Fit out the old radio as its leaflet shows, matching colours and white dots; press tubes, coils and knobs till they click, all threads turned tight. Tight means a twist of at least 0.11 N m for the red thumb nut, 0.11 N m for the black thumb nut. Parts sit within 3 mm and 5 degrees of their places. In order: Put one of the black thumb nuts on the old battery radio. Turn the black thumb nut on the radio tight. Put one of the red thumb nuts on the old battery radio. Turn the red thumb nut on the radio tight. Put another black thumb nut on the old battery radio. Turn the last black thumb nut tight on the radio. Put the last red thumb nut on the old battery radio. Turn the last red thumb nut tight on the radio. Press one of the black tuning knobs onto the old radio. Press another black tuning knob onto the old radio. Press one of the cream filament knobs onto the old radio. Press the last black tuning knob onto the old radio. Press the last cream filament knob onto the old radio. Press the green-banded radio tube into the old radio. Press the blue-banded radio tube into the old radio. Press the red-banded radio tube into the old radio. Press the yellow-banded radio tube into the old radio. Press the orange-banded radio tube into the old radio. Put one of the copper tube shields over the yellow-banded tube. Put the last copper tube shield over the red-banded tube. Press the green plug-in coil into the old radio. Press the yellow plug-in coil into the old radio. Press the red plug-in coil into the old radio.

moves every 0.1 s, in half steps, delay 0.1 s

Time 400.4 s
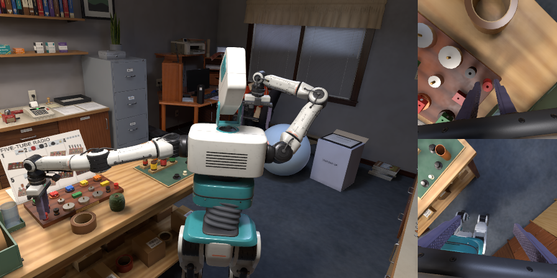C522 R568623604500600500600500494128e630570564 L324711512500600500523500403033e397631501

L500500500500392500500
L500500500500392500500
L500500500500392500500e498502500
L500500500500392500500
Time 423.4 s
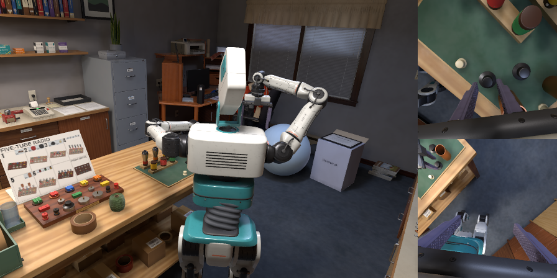C522 R568623604500600500600500494128e630570564 L486710657500600500479500598045e432632606

L498500500500498500500
hold
hold
L500516500
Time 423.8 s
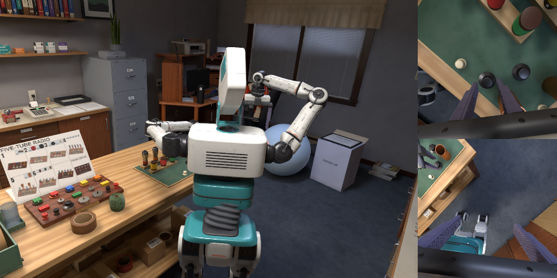C522 R568623604500600500600500494128e630570564 L485710657500600500478500598045e432632606

L498532500
L498536500e502506500
L500528500e502506500
L502514500
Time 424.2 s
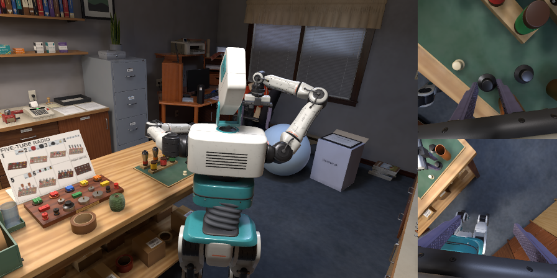C522 R568623604500600500600500494128e630571564 L485716657500600500478500598045e432634606

hold
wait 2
L500500500500500500460
L498500500500500500460
L498500500500500500460
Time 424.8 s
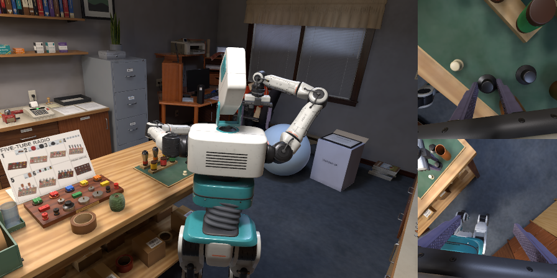C522 R568623604500600500600500494128e630570564 L485717657500600500478500598045e432635606

L500500500500500500460
hold
hold
L500486500
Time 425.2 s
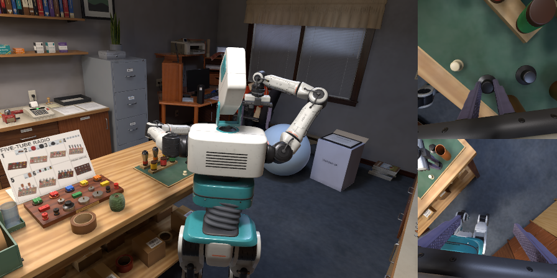C522 R568623604500600500600500494128e630570564 L485717657500600500478500598028e432635606

L500460500
L491436493
L478426482
L459438466
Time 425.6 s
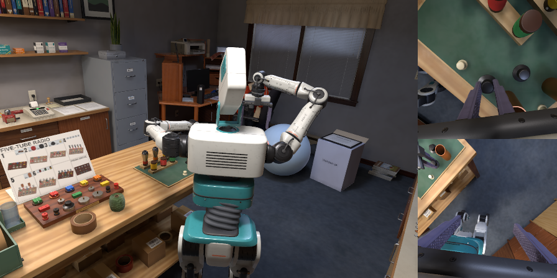C522 R568623604500600500600500494128e630570564 L484707656500600500478500598028e430631605

L437464448
L422484435
L417494431
L417498431
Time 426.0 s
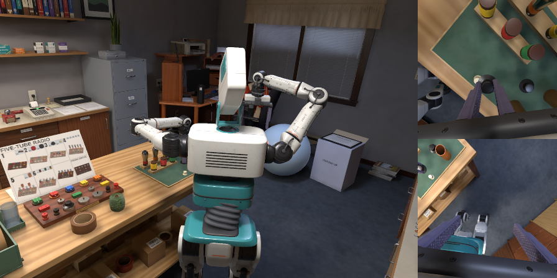C522 R568623604500600500600500494128e630571564 L469700644500600501479499598028e416627595

L417500431
L417500431
L417500431
L417500431498502500500
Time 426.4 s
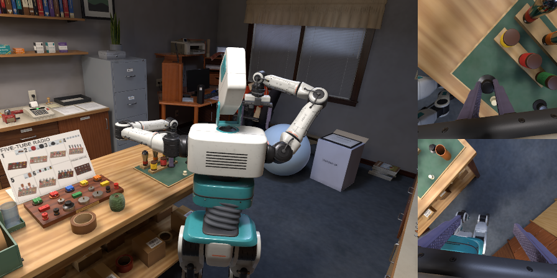C522 R568623604500600500600500494128e630571564 L451699629500600501479499598028e400627577

L418500433
L418498433
L417498431
L419500431
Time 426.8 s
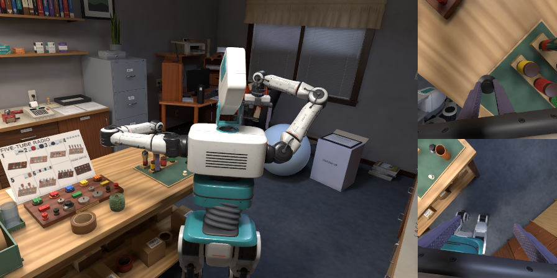C522 R568623604500600500600500494128e630571564 L433699614500600501479500598028e391626555

L420500433
L418498433e499498398
L418498433e507502401
L417498431e513502406
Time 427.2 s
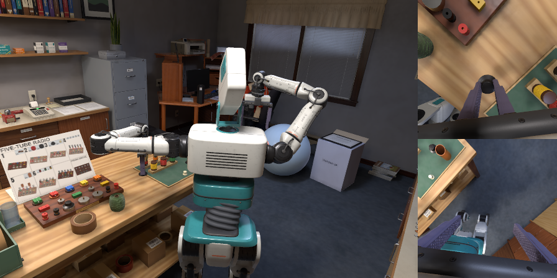C522 R568623604500600500600500494128e630571564 L414699599500600500479500598028e389625531

L417498431e518500412
L420498433e521498420
L418500433e525500427
L418500433e526500437
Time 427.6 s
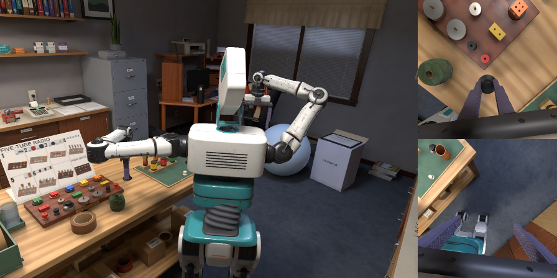C522 R568623604500600500600500494128e630570564 L396699584500600500479500598028e393626511

L418498433e527500445
L418496433e524498454
L417498431e521498462
L417498431e519498468
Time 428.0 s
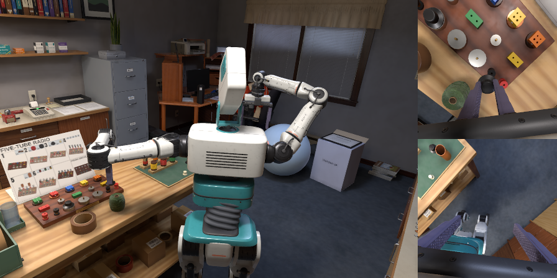C522 R568623604500600500600500494128e630570564 L378698569501600500479500598028e399626498

L417498431e516500476
L420500433e510500483
L422504437e505500491
L439514449e502504500
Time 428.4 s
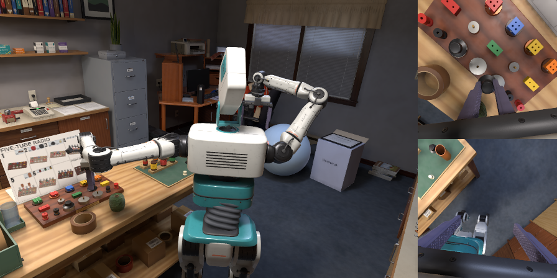C522 R568623604500600500600500494128e630570564 L360698554501600500479500598028e402626493

L465530471
L485532489
hold
L500502502
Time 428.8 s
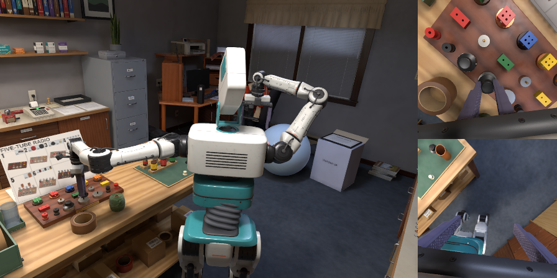C522 R568623604500600500600500494128e630570564 L353704548500600500479500598028e403627493

hold
hold
L500508500
L500514500
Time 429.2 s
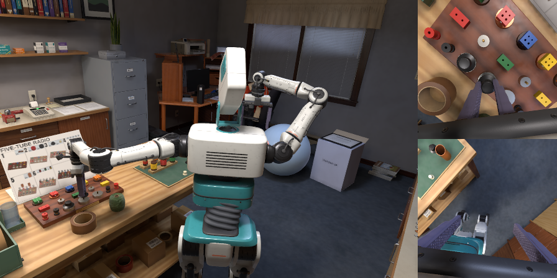C522 R568623604500600500600500494128e630570564 L353704548500600500479500598028e403627493

L500514500
L500512500
L500512500
L500510500
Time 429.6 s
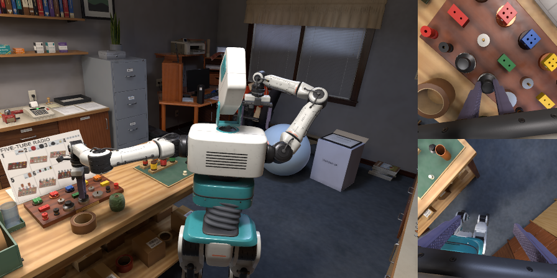C522 R568623604500600500600500494128e630570564 L353707548500600500479500598028e402627493

L500506500
hold
hold
L500508500
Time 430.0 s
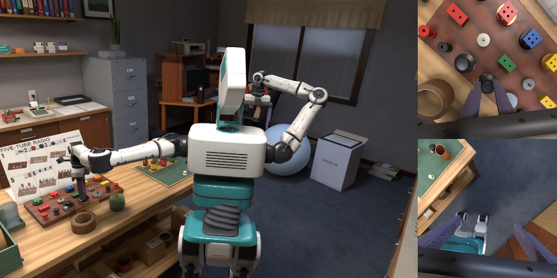C522 R568623604500600500600500494128e630570564 L353708548500600500479500598028e402628493

L500516500
L500522500
L500530500
L500532500
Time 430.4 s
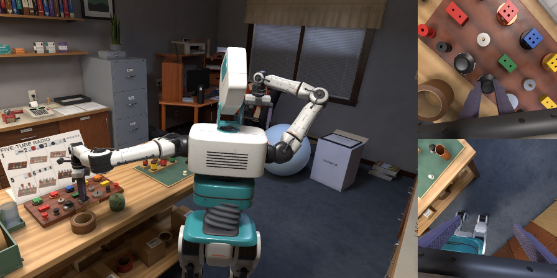C522 R569623604499600500600501494128e630570564 L353709548499600500479500598028e402628493

L500530500
L500522500e502512498
L500512500
L500510502
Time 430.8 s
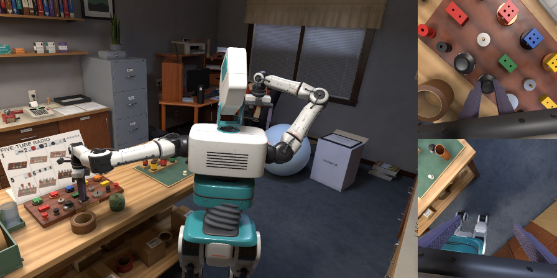C522 R569624604499600500600501494128e630571564 L353709548499600500479500598028e402628493

hold
hold
hold
L500502500
L500496500
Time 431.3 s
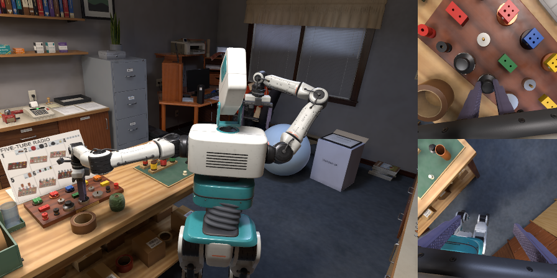C522 R568623604500600500600500494128e630571564 L353709548499600500479500598028e402629493

L500494500
hold
hold
L500494500500500498514
hold
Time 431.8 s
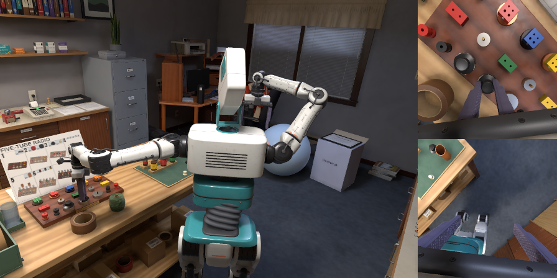C522 R568623604500600500600500494128e630571564 L353709548500600500479500598028e402628493

L500494500500500500500
hold
hold
hold
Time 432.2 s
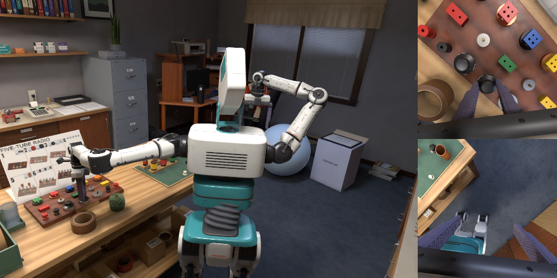C522 R568623604500600500600500494128e630571564 L353708548500600500479500598042e402628493

L502488502
L506464503
L524454516
L552464537e504496498
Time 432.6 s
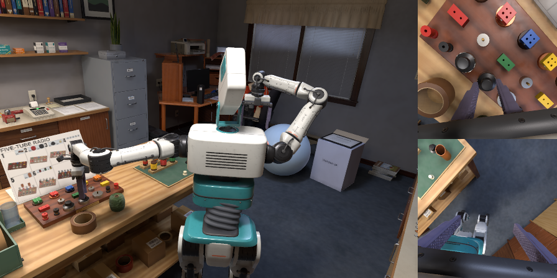C522 R568623604500600500600500494128e630571564 L353704549500600500479500598042e403627493

L571482554e498504502
L580496561
L584502563
L584504563
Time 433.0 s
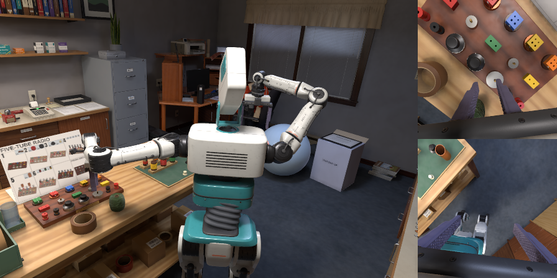C522 R568623604500600500600500494128e630570564 L368700559499600500479500598042e402626493

L584504563e480502528
L584504563e481508534
L584504563e476506544
L584504563e473502555
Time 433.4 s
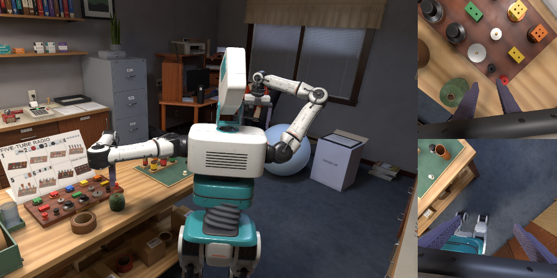C522 R568623604500600500600500494128e630570564 L386700573499600500479500598042e398626499

L584504563e474502563
L584504563e474502571
L584504563e475502579
L584504563
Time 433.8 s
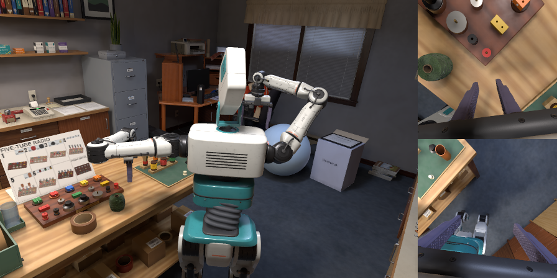C522 R568623604500600500600500494128e630570564 L405701587499600500479500598042e392626514

L584504563
L584504563
L584504563
L584504563
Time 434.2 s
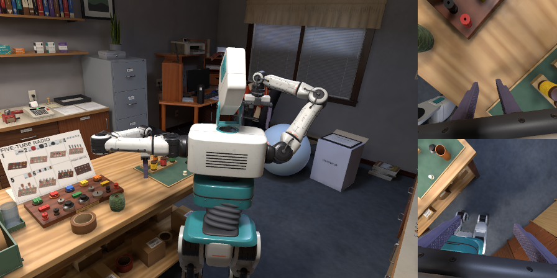C522 R568623604500600500600500494128e630571564 L424702601499600499479500598042e389626535

L584504563
L582502563502502498500e524500606
L582502563e534496603
L584504563e539494601
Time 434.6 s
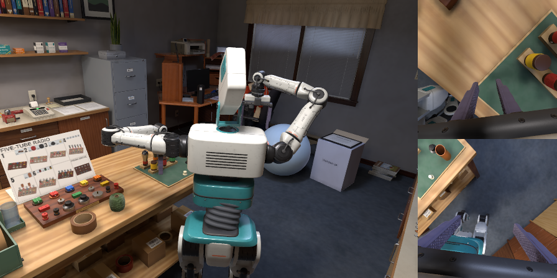C522 R568623604500600500600500494128e630570564 L442703614500600499480501598042e392627560

L584504563e549498596
L584502563e557504591
L582506561
L578510559
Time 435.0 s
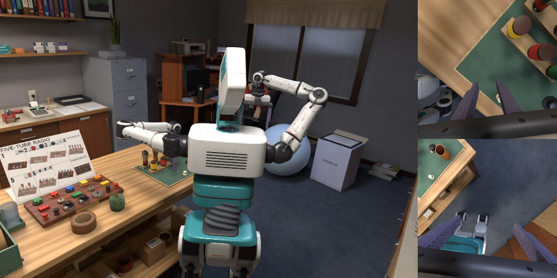C522 R568623604500600500600500494128e630570564 L461704628500600499480501598042e403626582

L563518546
L534532525
L511532509
L502516502
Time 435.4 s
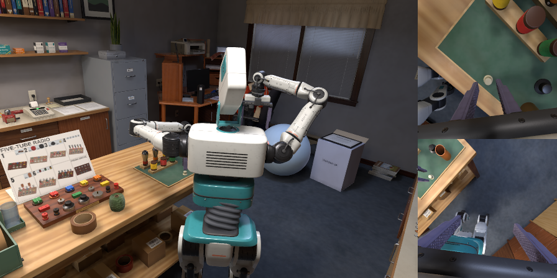C522 R568623604500600500600500494128e630570564 L474708638500600499480501598042e415629594

hold
hold
L498516502
L498534502
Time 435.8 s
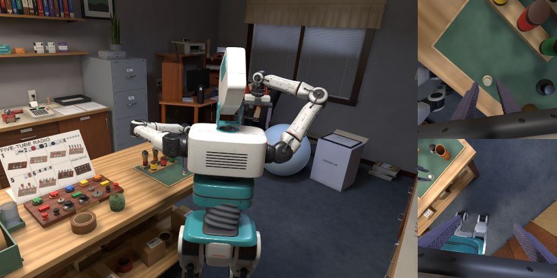C522 R568623604500600500600500494128e630570564 L475710638500600500480500598042e415630594

L500536500
L500528500
L500514500
hold
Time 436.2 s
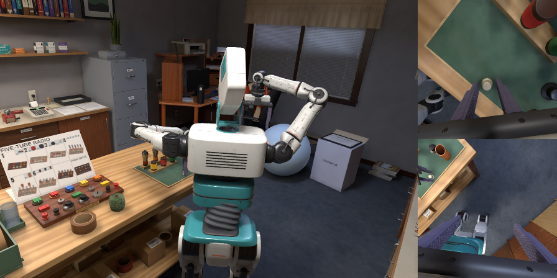C522 R568623604500600500600500494128e630570564 L475717639500600500480500598042e416633595

hold
L500500500500500500460
L500500500500500500460
L500500500500500500460
L500500500500500500466
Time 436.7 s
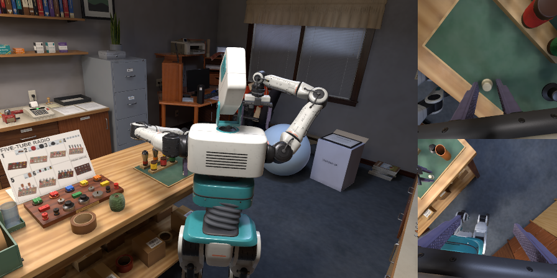C522 R568623604500600500600500494128e630570564 L474718639500600500480500598034e415633595

hold
hold
L500496500
L500472500
L496446498
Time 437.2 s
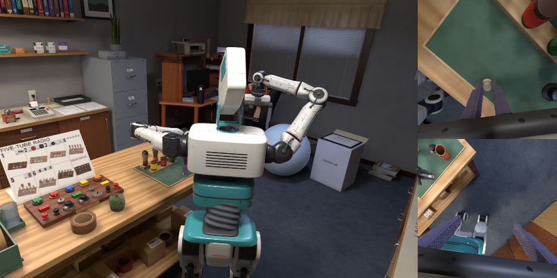C522 R568623604500600500600500494128e630570564 L474717639500600500480500598021e415633595

L483430488
L464428475
L440450461
L419476449e441484431
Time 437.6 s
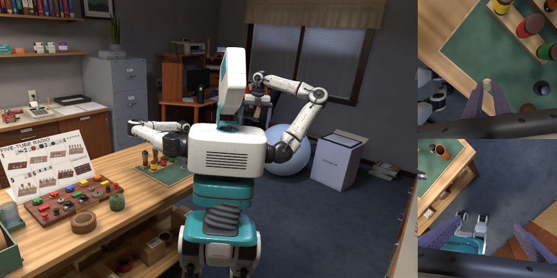C522 R568623604500600500600500494128e630570564 L470703636501600501480499598021e410627590

L410492444
L408498440498498502500
L408500440
L408498442
